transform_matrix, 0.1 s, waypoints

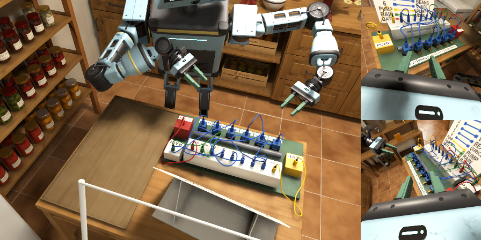R 394 68 255, 47 75 -46, 85 -53 0, 45. L 419 444 158, 58 -68 -45, -76 -65 0, 45. Base. Camera 1320 57 1023, -68 -5 -73, -8 100 1
right matrix: 0.248 0.847 0.470 0.394 0.389 -0.532 0.753 0.068 0.887 -0.003 -0.461 0.255; gripper: 0.045
left matrix: 0.289 -0.764 0.577 0.419 -0.340 -0.645 -0.684 0.444 0.895 0.001 -0.446 0.158; gripper: 0.045
base: 0.000 0.000 0.000

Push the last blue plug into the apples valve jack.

done
